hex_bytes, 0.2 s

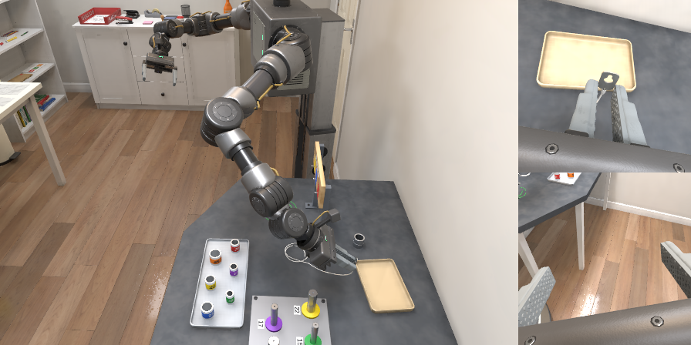R -407 600 1469, 11 42 -90, -92 -30 -26, 110. L 235 759 647, 79 60 -6, -8 0 -100, 16. Camera 877, 0 59 81, 100 0 0

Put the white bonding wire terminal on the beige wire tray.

80080080080080080000082C7EF9B97F37E37F1E67
